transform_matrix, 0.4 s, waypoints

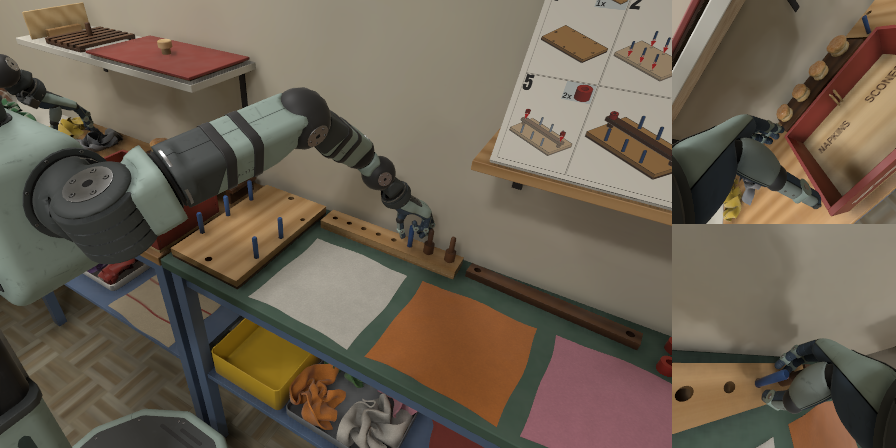R 648 -390 65, 1 0 -100, 70 -71 1, 30, tips 12 18 105, 20 60 105, 5 61 105, -8 34 55. L 361 422 208, 0 0 -100, -100 0 0, 81, tips 13 10 103, 18 -89 104, 3 -89 105, -11 -90 102. Base. Camera -165 -699 694, 69 44 -58, 55 -84 2
right matrix: 0.712 0.702 0.007 0.648 0.702 -0.712 0.000 -0.390 0.005 0.005 -1.000 0.065; gripper: 0.030; thumb: 0.012 0.018 0.105; index: 0.020 0.060 0.105; middle: 0.005 0.061 0.105; ring: -0.008 0.034 0.055
left matrix: 0.000 -1.000 -0.002 0.361 -1.000 0.000 -0.001 0.422 0.001 0.002 -1.000 0.208; gripper: 0.081; thumb: 0.013 0.010 0.103; index: 0.018 -0.089 0.104; middle: 0.003 -0.089 0.105; ring: -0.011 -0.090 0.102
base: 0.000 0.000 0.000

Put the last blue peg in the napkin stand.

right matrix: 0.711 0.703 0.008 0.648 0.703 -0.711 0.000 -0.389 0.005 0.006 -1.000 0.063; gripper: 0.031; ring: -0.008 0.034 0.054
left matrix: 0.000 -1.000 -0.003 0.361 -1.000 0.000 -0.001 0.422 0.001 0.003 -1.000 0.208
